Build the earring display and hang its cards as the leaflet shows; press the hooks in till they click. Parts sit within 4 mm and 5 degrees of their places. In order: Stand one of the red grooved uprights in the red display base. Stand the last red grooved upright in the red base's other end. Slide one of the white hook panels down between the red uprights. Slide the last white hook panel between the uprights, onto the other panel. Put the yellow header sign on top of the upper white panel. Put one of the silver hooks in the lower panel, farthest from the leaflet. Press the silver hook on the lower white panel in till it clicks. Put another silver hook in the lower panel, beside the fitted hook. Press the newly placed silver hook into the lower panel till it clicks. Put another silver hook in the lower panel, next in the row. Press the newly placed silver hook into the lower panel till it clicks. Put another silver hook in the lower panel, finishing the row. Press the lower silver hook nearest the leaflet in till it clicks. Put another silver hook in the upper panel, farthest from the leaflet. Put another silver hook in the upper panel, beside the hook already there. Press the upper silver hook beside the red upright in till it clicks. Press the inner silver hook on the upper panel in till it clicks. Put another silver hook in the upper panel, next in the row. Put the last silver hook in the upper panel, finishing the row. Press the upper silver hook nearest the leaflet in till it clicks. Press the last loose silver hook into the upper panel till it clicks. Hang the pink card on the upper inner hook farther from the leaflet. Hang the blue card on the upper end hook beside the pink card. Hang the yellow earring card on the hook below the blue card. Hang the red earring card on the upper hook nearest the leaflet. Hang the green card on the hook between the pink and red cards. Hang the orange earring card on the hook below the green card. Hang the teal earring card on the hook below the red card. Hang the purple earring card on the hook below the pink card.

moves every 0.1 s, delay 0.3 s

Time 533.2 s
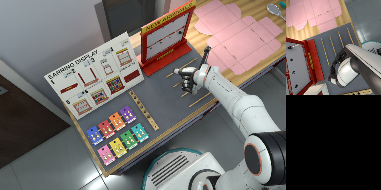C569 R543735376432555549563577500000t525550655i526578656m509564589r485561579l469560572e568608262

R498500538504512517500
R496500540504512517500
R492501540504512518500
R491502537503512517500
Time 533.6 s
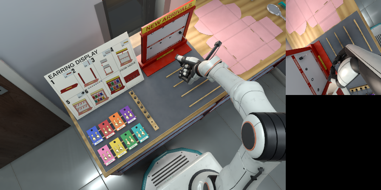C569 R544733394432535564542591495000t525550655i526578656m509564589r485561579l469560572e570613274

R490502532503510515500
R488501527503509513500
R489501520502507510500i503484491
R490500513501505508500
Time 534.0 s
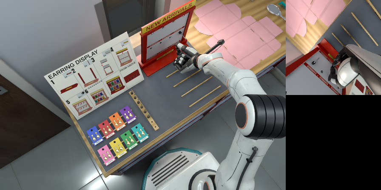C569 R542732412438516577517598494000t525550655i526578656m509564589r485561579l469560572e571620286

R492501507501503505500
R493500503501501503500i500483490
hold
hold
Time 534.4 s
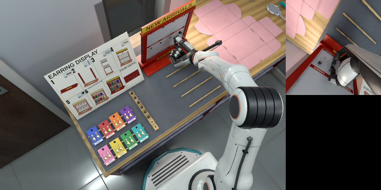C569 R539732420443507582505600495000t524551655i531578656m509564589r485561579l469560572e570623291

hold
hold
hold
hold
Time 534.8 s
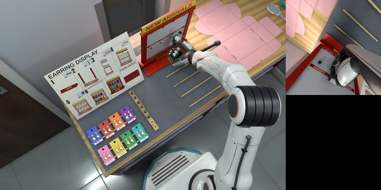C569 R538732420443506582504600495000t525551655i526578656m509564589r485561579l469560572e569624291

hold
R499499498
hold
hold
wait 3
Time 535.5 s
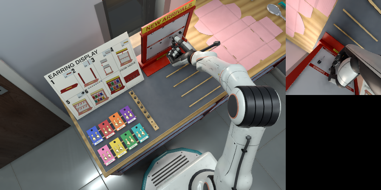C569 R538732420443506582504600495000t525551655i526578656m509564589r485561579l469560572e569624291

hold
R498498501
R496498503
R495498504t505521488i503484491
R495498504500501499500
R495498505
R495498504
R497499503
